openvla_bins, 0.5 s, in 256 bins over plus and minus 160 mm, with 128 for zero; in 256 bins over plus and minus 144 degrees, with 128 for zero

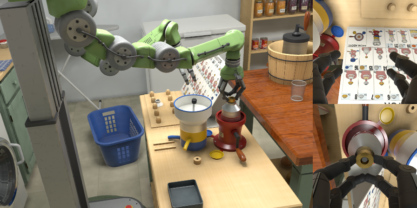R 321 -35 1380, 6 85 52, -98 14 -11, 25, tips 18 -20 146, 18 20 146, -18 5 141, -18 -5 141. L 155 -135 1541, 40 79 46, -12 -45 88, 88, tips 18 52 146, 18 -52 147, -18 -52 147, -18 52 147. Base. Camera 856, -7 -89 -46

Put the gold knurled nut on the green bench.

118 133 120 124 78 102 20 128 127 129 128 130 130 128 129 129 128 127 130 128 128 128 128 128 128 178 128 128 128 128 128 128 128 128 128 128 128 128 128 128 128
